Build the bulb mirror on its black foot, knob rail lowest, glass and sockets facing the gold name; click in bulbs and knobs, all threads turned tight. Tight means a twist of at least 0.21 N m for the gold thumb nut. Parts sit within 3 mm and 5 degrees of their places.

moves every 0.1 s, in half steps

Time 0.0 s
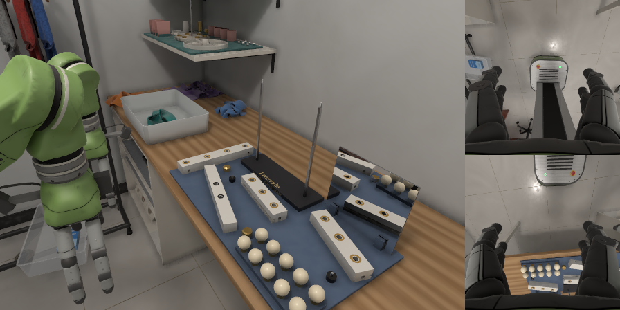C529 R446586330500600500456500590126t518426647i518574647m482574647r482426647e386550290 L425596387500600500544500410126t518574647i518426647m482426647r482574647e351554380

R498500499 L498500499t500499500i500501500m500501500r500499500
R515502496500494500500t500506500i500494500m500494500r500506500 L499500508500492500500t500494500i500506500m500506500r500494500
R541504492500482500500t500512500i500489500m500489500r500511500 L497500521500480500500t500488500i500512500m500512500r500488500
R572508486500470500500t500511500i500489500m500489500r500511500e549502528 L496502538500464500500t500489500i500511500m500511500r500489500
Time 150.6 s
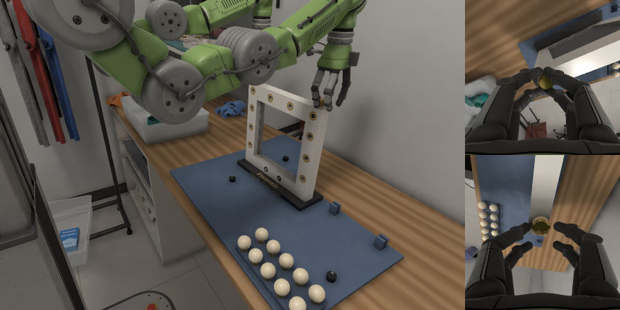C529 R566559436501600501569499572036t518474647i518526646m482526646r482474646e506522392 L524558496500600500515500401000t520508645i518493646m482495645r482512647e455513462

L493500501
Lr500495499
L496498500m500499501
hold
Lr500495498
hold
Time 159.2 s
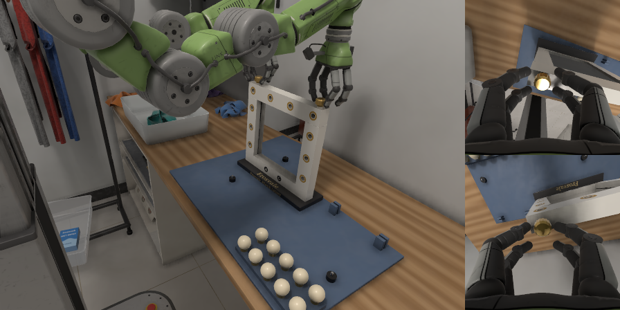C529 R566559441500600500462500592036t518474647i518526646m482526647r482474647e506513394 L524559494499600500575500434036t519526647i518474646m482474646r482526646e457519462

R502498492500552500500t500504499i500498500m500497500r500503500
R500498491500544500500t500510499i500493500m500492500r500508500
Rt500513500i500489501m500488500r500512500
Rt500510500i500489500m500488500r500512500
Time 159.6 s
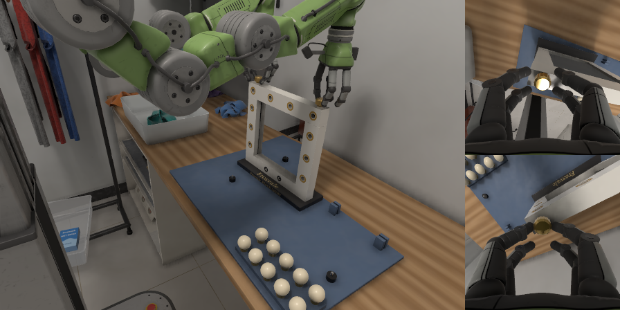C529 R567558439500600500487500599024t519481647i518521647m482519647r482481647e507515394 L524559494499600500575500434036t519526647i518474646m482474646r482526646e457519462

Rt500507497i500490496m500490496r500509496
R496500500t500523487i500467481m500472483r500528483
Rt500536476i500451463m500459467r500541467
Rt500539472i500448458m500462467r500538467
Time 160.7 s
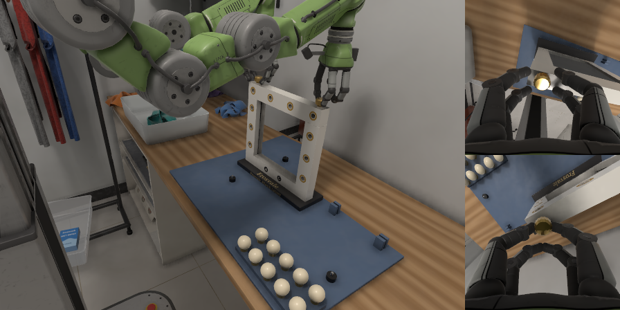C529 R567559439500600500487500599019t518484646i518519646m482504640r482495640e507515393 L524559494499600500575500434036t519526647i518474646m482474646r482526646e457519462

L495498502
hold
hold
hold
R497494498500508500500
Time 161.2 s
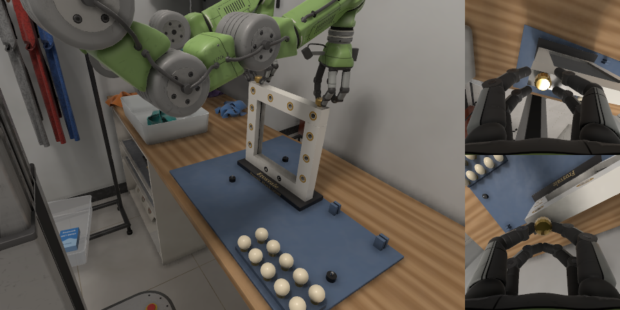C529 R567559439500600500487500599019t518484646i518519646m482504640r482495640e507515394 L524559494499600500575500434036t519526647i518474646m482474646r482526646e457519462

R497494498500518500500
R497494496501520498500
R497494496501520498500
R497494496500522500500
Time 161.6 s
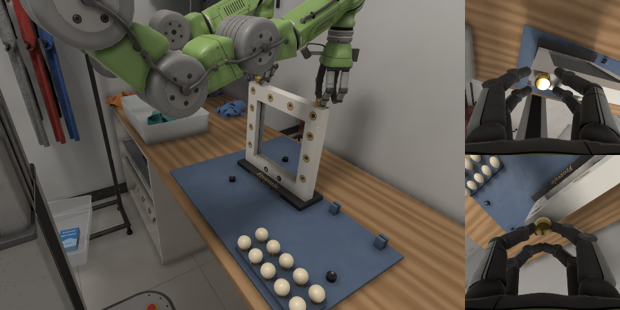C529 R567559439501600500501500600018t517484645i518519646m482504640r482495640e507517393 L524559494499600500575500434036t519526647i518474646m482474646r482526646e457519462

R497494496502522501500
R497494496502522501500 L498500499
R497494496500522500500
R497494498500518500500
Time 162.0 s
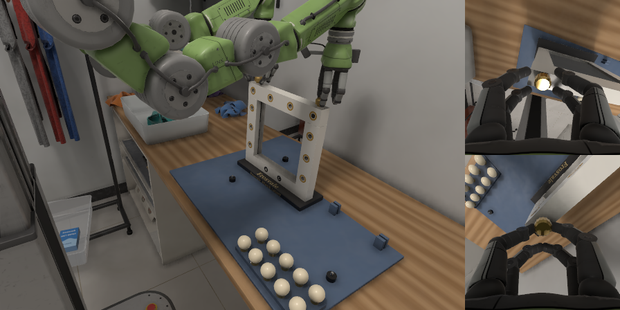C529 R567559438500600500516500599018t517484645i518519646m482504640r482495640e507518393 L524559494499600500575500434036t519526647i518474646m482474646r482526646e457519462

R497494498500512500500
R498494499500510500500
R498494499500510500500t503539474i499447458
R498494499501510498500
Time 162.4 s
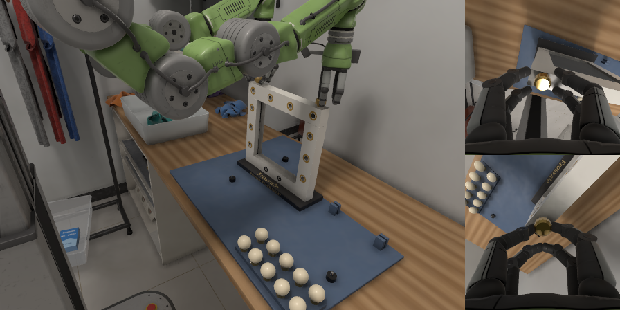C529 R567559438500600500522500597018t517484645i518519646m482504640r482495640e507518393 L524559494499600500575500434036t519526647i518474646m482474646r482526646e457519462

R496498500500498500500
R496498500
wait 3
Rt500522490i499468484m500478487r500522487
Rt500499500i500499500m500499500r500501500
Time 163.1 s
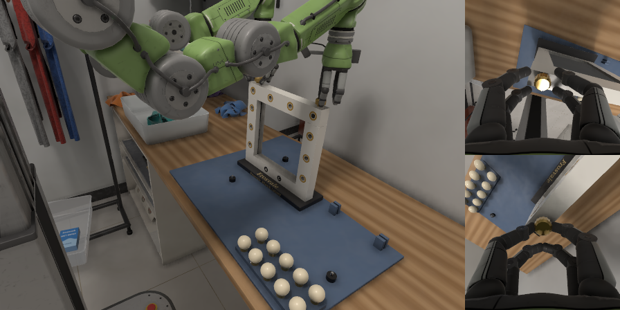C529 R567559438500600500521500598019t518484646i518519646m482505641r482495641e507518393 L524559494499600500575500434036t519526647i518474646m482474646r482526646e457519462

Ri500501500m500501500r500499500
Rt501499500i500501500
Rt500499499i500501499m500501499r500499499
Ri500502500m500501500r500499500
Rt500494500i500507500m500512503r500489503
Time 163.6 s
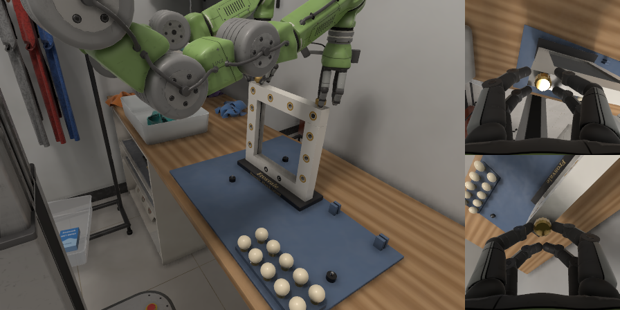C529 R566559438500600500521500598025t518480646i518522646m482507641r482492641e507518393 L524559494499600500575500434036t519526647i518474646m482474646r482526646e457519462

Rt500492501m500515504r500486504
Rt500494501i500503501m500514504r500486504
Rt500499500m500509502r500491502
Rt500501500m500505501r500495501
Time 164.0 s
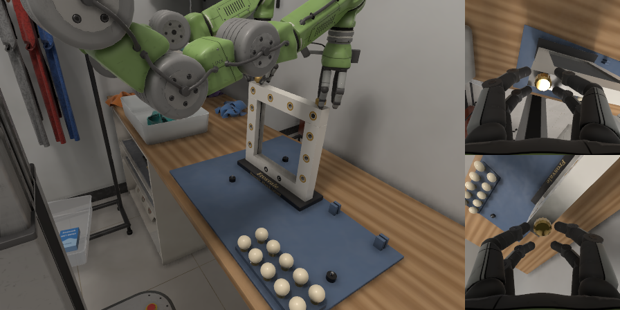C529 R566559438500600500522500598037t518473646i518527647m482523646r482477646e507518393 L524559494499600500575500434036t519526647i518474646m482474646r482526646e457519462

Ri500499500m500503501r500497501
hold
hold
R497474496500498500500r500499500 L497472498
R498450495500496500500 L499450497500498500500t500503500i500497500m500497500r500503500
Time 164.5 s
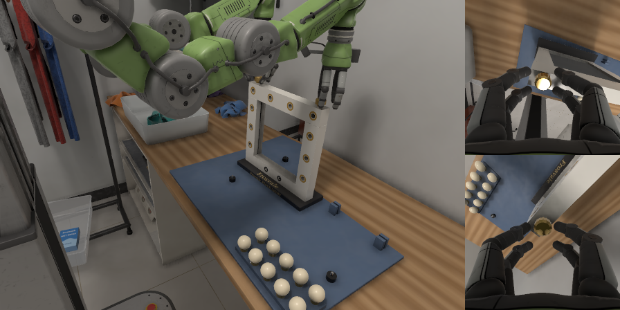C529 R567557438500600500521500598036t518474646i518526647m482526647r482475647e507517393 L524557494499600500575500434036t519526647i518474646m482474646r482526646e457518462

R496456475500482500500 L500452496500484500500t500508500i500492500m500492500r500508500
R493476450500466500500 L498470492500466500500
R491500431500452500500 L499486490500450500500
R490514419500442500500 L500498488500442500500
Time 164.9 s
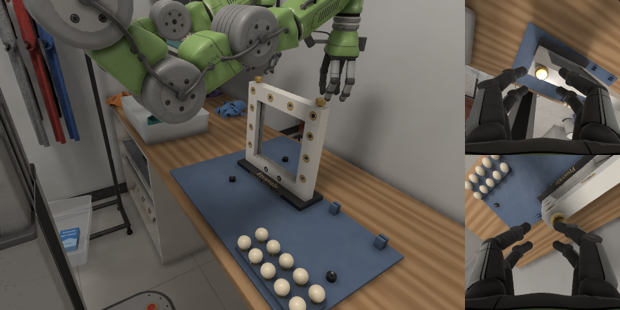C529 R566552429500600500498500600036t518474646i518526647m482526647r482474646e505513387 L524550493500600499588500452051t519534647i518467646m482467646r482533646e458513462

R488524415500438500500e490510474 L500504488502438501500e504506497
R488526415499438502500e478528453 L500506491503438499500e502502497
R488530415500438500500e478534453 L500506491501438498500e500502496
R488534415500438500500e477536455 L499506490500438500500e503500499
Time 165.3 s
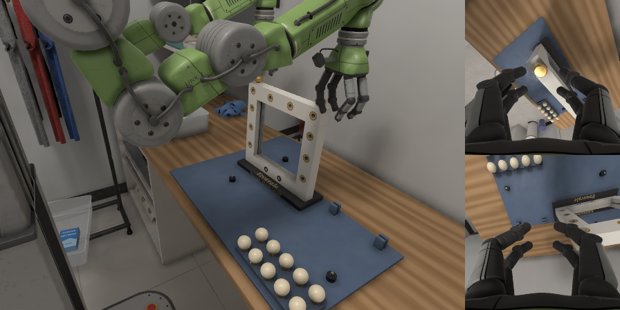C529 R564557411500600501454500589036t518474646i518526647m482526647r482474646e498519376 L525552491500600500600500497052t519534647i518466646m482466646r482534646e458514461

R490536416497438501500 L499502490500438500500
R490540416497440501500 L500504491500438500500
R489542418498438499500 L500504491501440498500e505508498
R489544418498438499500 L500510491501446498500e500504496
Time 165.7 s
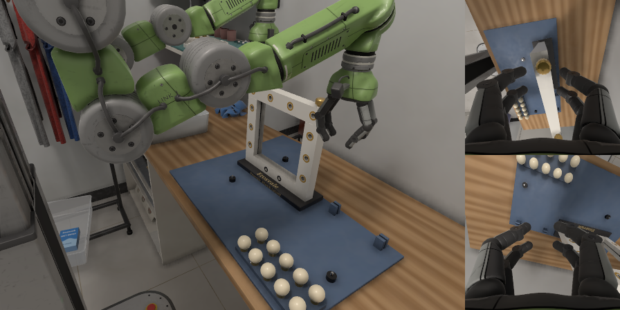C529 R562566393501600500419500558036t518474646i518526647m482526647r482474646e492524366 L526553489500600500591500542052t519534647i518466646m482466646r482534646e458516460

R488548415499438502500 L497530494500464500500
R488552415499438502500 L495554497500484500500
R489556418498440499500 L498552499e498534499
R490556421498438499500 L499538502t500497500i500503500m500502500r500498500
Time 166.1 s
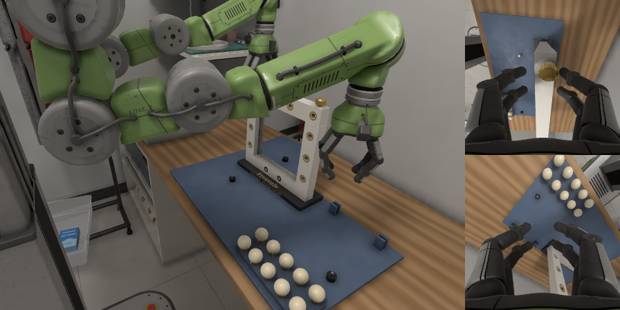C529 R560577375500600501401500516036t518474646i518526647m482526647r482474646e486531358 L526562489500600500582500557052t519534647i518466646m482466646r482534646e457522459

R489560418498438499500 L497518501500500500500t500492500i500508500m500508500r500492500
R487564417500440500500 Lt500488500i500512500m500512500r500488500
R488564420500440500500 Lt500489500i500511500m500511500r500489500
R489562425498444499500 Lt500495499i500507499m500507499r500493499
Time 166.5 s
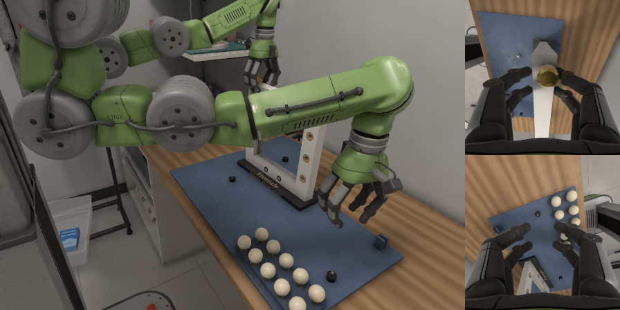C529 R558591357500600501404500470036t518474646i518526647m482526647r482474646e481536352 L526564489500600500582500557032t519525647i518476646m482476646r482525647e457523459

R492548441498456499500 Lt500480491i500527488m500526489r500472488
R492534457498468499500 L494500499t500466481i500544472m500544473r500454472
R494516478498484499500 L496506500t500460475i500550463m500550464r500448462
L495514497t500461476m500549465r500449463
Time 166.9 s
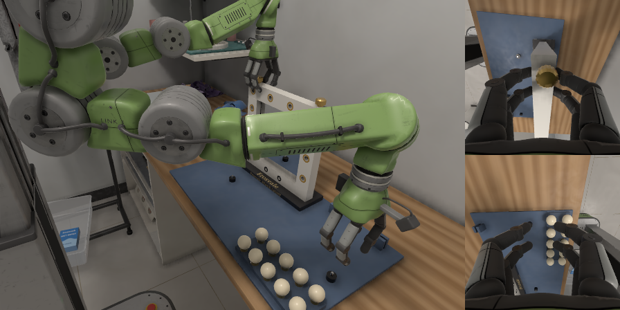C529 R558600347500600500415500448036t518474646i518526647m482526647r482474646e480539350 L526565489500600500582500557026t519522645i518479645m482479645r482522645e457524459

R496498500 L494522499i500550465r500450465
R497498501500500500500 L494530499t500462477i500549465m500548466
hold
L496530500
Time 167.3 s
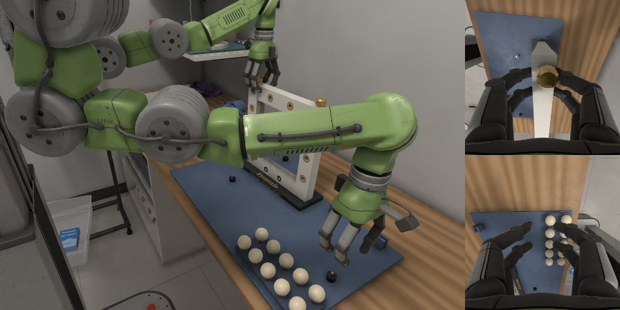C529 R557599347500600500415500448036t518474646i518526647m482526647r482474646e480539350 L526565489501600501582498557026t519522645i518480644m482480644r482522645e457525460

L496530500
hold
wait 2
R502498505
R503498506
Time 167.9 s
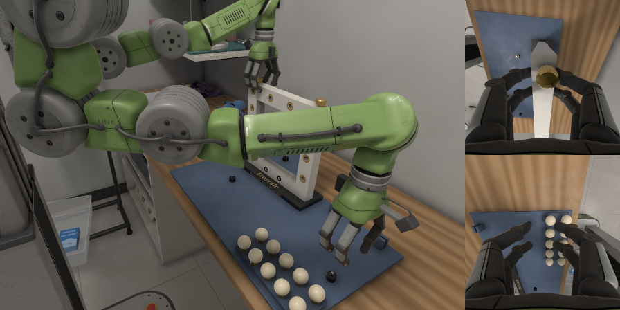C529 R557599347500600500415500448036t518474646i518526647m482526647r482474646e480539350 L526565489501600501582498557026t519522645i518480644m482480644r482522645e457525460

hold
hold
hold
R489508515501486503500t500503500i500496500m500496500r500504500
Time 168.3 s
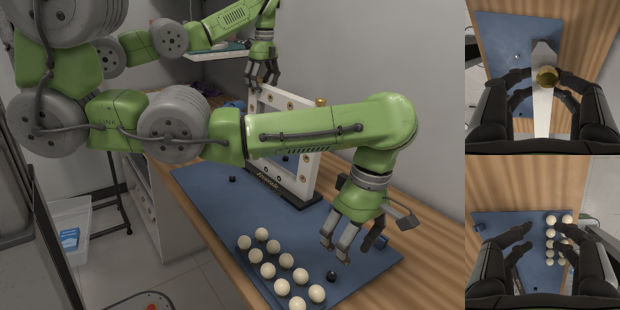C529 R557599348500600500415500447035t518474646i518526647m482526647r482474646e481539350 L526565489501600501582498557026t519522645i518480644m482480644r482522645e457525460

R478516531502470505500t500504500i500495500m500495500r500505500
R469522547502456508500t500504500i500495500
R461528556503446511500t500505499i500492498m500492498r500507498
R456532562502440513500t500517494i500475490m500476490r500524491
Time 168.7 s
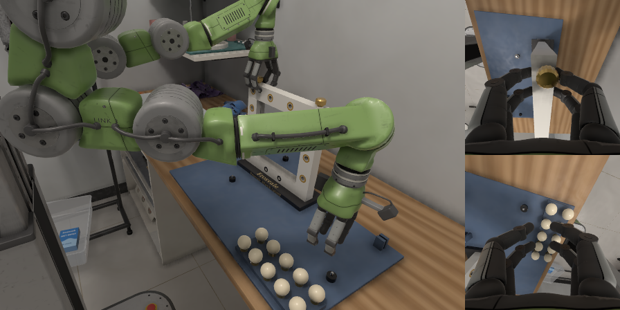C529 R550605358493600501439496421020t518481646i518517646m482517645r482482645e478539352 L526565489501600501582498557026t519522645i518480644m482480644r482522645e457525460

R453534563502438513500t500503499i500494498m500494498r500505498
R456532562504438514500t500495502i500508503m500508503r500493503
R456532562504438514500
R456532562504440514500
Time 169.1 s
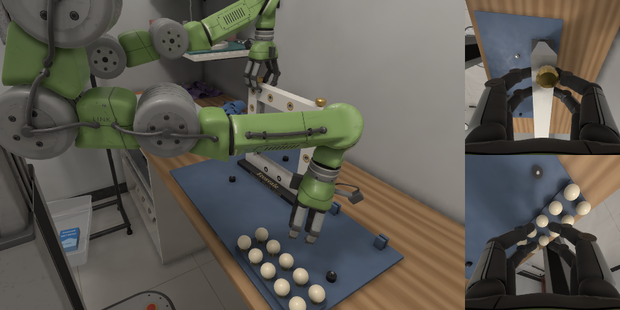C529 R540612371484599497482494402022t518480646i518519646m482519646r482481646e476540356 L526565489501600501582498557026t519522645i518479644m482480644r482522645e458525460

R456534562504440514500
R456534562504438514500
R455532564505438512500
R456532562505440512500
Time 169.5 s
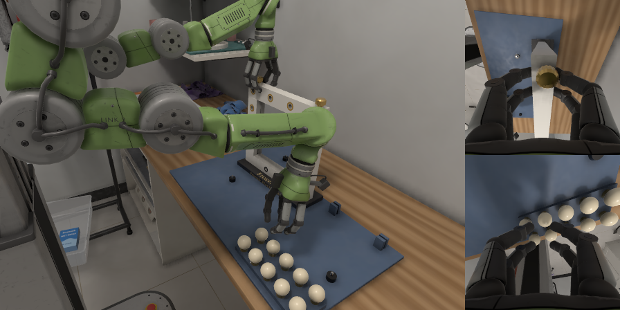C529 R529619384477597490529497404024t518480646i518520647m482520647r482480647e475541360 L526565489501600501582498557026t519522645i518480644m482480644r482522645e457525460

R459532557503444511500
R472536542502462508500
R485536523502480505500
R495522509
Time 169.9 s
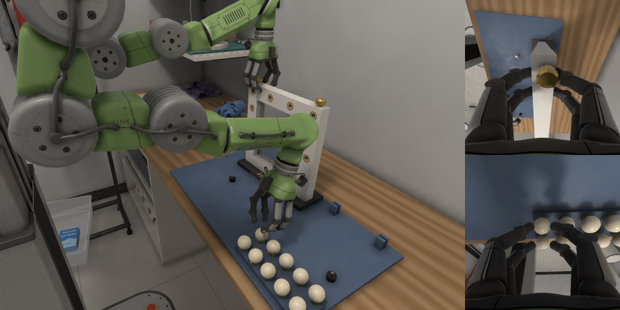C529 R524627391475596484552500415024t518480646i518520647m482520647r482480647e476543365 L526565489501600501582498557026t519522645i518479644m482480644r482522645e458525460

R499506502502498501500
R500500500
hold
hold
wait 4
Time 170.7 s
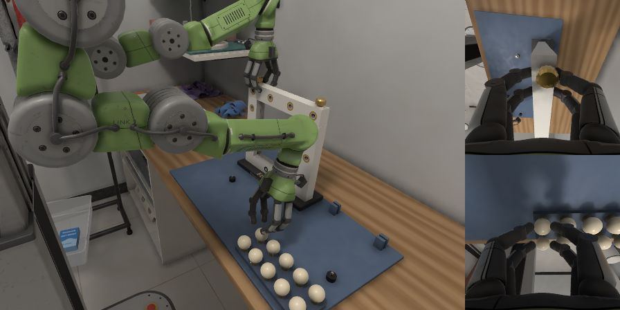C529 R524627391475596485552500415024t518480646i518520647m482520647r482480647e476543365 L526565489501600501582498557026t519522645i518479644m482480644r482522645e457525460

R502502501
Re485550494
hold
Re483550493
R499500502
hold
R499502502
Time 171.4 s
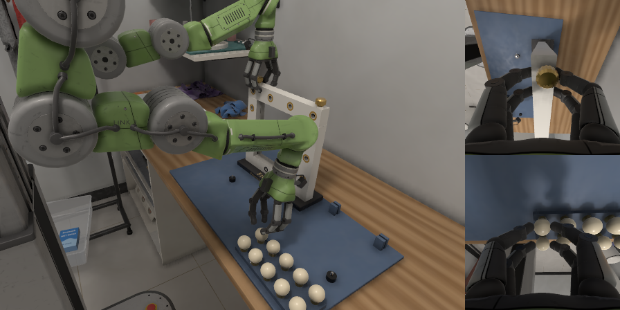C529 R524627391475596485552500415024t518480646i518520647m482520647r482480647e476544365 L526565489501600501582498556026t519522645i518479644m482480644r482522645e457525460

R497516498498500499500
R493530496499500497500
R495532497
R497526501
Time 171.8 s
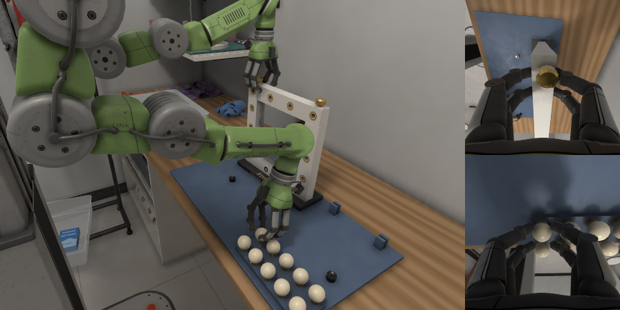C529 R523633390476596485552500415024t518480646i518520647m482520647r482480647e475546364 L526565489501600501582498556026t519522645i518480644m482480644r482522645e457525460

R499516502
Re498518499
R502500501
Rt500503500i500497500m500497500r500503500
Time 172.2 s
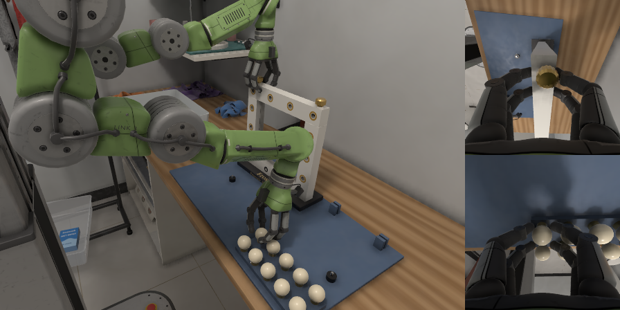C529 R523634390476596485552500415024t518480646i518520647m482520647r482480647e475548364 L526565489501600501582498556026t519522645i518479644m482480644r482522645e457525460

Rt500505500i500495500m500495500r500505500
Ri500494500m500495500r500505500
Rt500505500i500494500m500495500r500505500
Rt500505500i500494500m500495500r500505500
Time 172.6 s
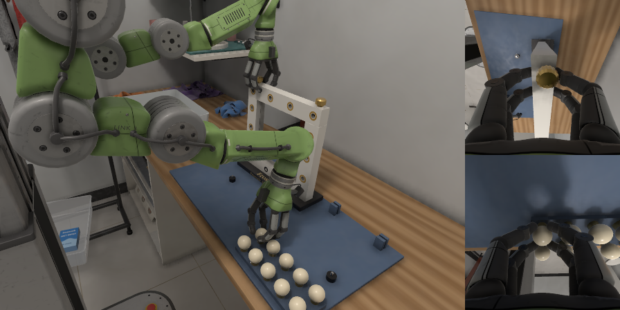C529 R523634390476596485552500415013t518485647i518515647m482515647r482485647e475548364 L526565489501600501582498557026t519522645i518479644m482480644r482522645e457525460

Rt500501500i500498500m500499500r500502500
Rt500515493i500476488m500477489r500523489
Rt500529482i500458470m500459471r500542471
Rt500535475i500452460m500453461r500548460
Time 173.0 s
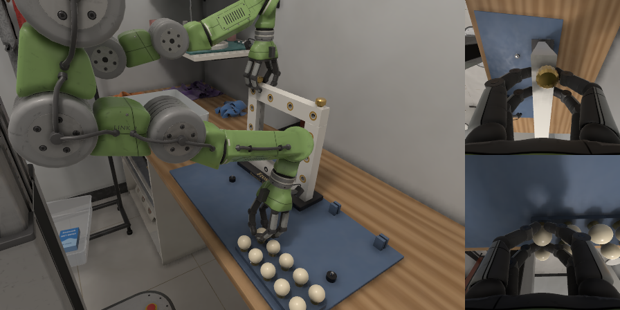C529 R523634390476596485552500415000t520493643i518509645m482506643r482490645e475548364 L526565489501600501582498557026t519522645i518479644m482480644r482522645e457525460

Rt499527483i500460470m500464474r500540470
Rt498517490i500465477m500470480r500535477
Rm500473481r500531480
hold
